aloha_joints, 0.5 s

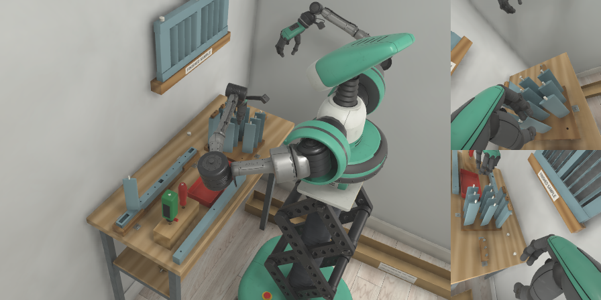R joints 101 97 -84 93 117 -79 -49, 398 -480 319, 0 0 -100, 70 72 0, 37, tips 14 21 124, 24 73 125, 6 74 126, -10 40 66, -22 39 60. L joints 74 35 -71 116 75 -68 9, 394 -40 236, -1 1 -100, -37 93 1, 17, tips 15 -31 124, 24 -63 125, 6 -63 125, -10 -40 67, -22 -39 60. Torso joints 328. Base. Camera -171 1174 1291, 33 -66 -68, -86 -50 6
[1.298, 0.614, -1.236, 2.020, 1.302, -1.180, 0.156, 0.17, 0.015, -0.031, 0.124, 0.024, -0.063, 0.125, 0.006, -0.063, 0.125, -0.010, -0.040, 0.067, -0.022, -0.039, 0.060, 1.761, 1.684, -1.463, 1.621, 2.046, -1.385, -0.848, 0.39, 0.014, 0.021, 0.124, 0.024, 0.073, 0.125, 0.006, 0.074, 0.126, -0.010, 0.040, 0.066, -0.022, 0.039, 0.060, 0.328, 0.000, 0.000, 0.000]

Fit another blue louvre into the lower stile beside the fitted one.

[1.285, 0.455, -1.322, 1.982, 1.165, -1.148, 0.265, 0.17, 0.015, -0.031, 0.124, 0.023, -0.062, 0.125, 0.006, -0.063, 0.125, -0.010, -0.040, 0.067, -0.021, -0.039, 0.060, 1.761, 1.684, -1.463, 1.622, 2.047, -1.384, -0.847, 0.39, 0.014, 0.021, 0.124, 0.024, 0.073, 0.125, 0.006, 0.074, 0.126, -0.010, 0.040, 0.066, -0.021, 0.039, 0.060, 0.328, 0.000, 0.000, 0.000]
